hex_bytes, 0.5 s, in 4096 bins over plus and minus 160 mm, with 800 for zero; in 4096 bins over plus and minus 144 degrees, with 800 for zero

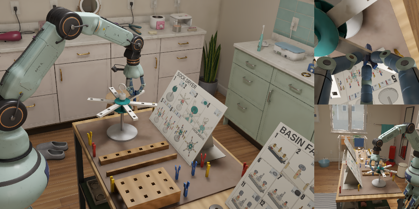R -72 705 1410, 4 100 5, 57 -7 82, 16, tips 0 -15 146, 14 8 147, -14 8 147. Base. Camera 910, 3 48 88, 100 -6 0

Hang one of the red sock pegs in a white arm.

72782363A800800800DC080080080080D8018037F3801803800800800
